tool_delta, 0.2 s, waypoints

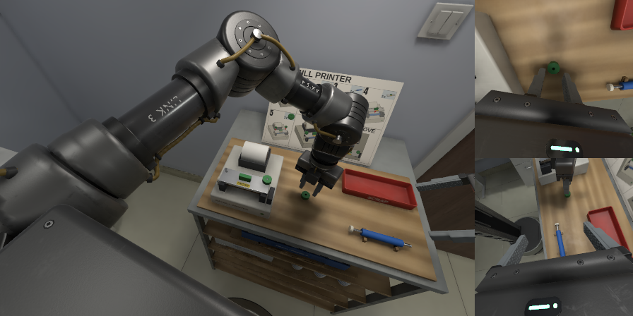R 413 403 210, -67 70 23, 33 0 94, 110. L 222 538 351, 0 100 0, 76 0 -65, 34. Base. Camera 606, 0 75 66, 100 0 0

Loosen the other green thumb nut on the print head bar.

R501500500 L499499454500500549500 B500500500
